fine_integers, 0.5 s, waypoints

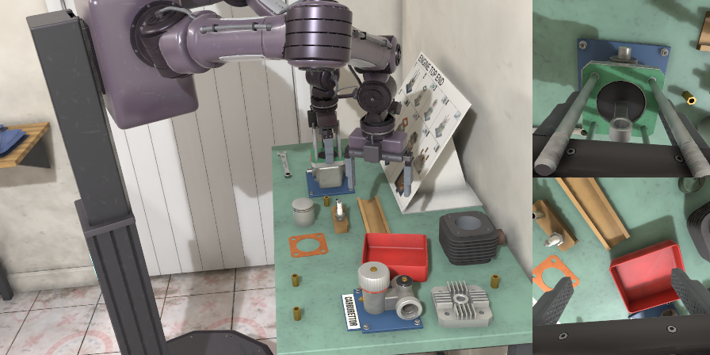R 426 -322 149, 0 0 -100, 61 -79 0, 110. L 474 -13 97, 0 0 -100, -40 -91 0, 86. Base. Camera -161 -1216 755, 31 83 -47, 91 -41 -11
42589,-32212,14914,-29685,-10202,21,11000,47356,-1336,9716,-30706,6493,58,8596,0,0,0

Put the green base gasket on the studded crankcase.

42599,-32194,14913,-29688,-10203,27,11000,47373,-1365,9707,-30781,6281,117,10091,29,29,-3
